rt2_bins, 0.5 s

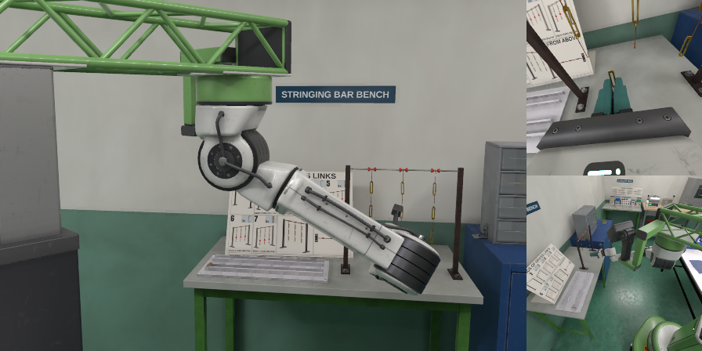R 965 65 921, 75 58 -31, 61 -79 0, 7. Base. Camera -325 -743 1337, 69 71 -14, 71 -70 0

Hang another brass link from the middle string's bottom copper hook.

0 176 124 120 131 122 129 254 128 128 128
